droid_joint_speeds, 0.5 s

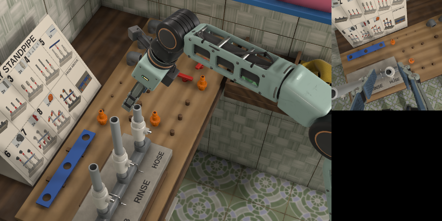R joints -13 13 -13 80 7 64 -11, 606 38 311, 40 6 -91, 17 -98 1, 58. Torso joints 212. Base. Camera 83 552 1156, 40 -48 -78, -77 -64 0

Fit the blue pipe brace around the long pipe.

[0.00, 0.01, 0.00, 0.00, 0.00, 0.00, 0.00, 0.58, 0.000, 0.099, -0.067, 0.004]
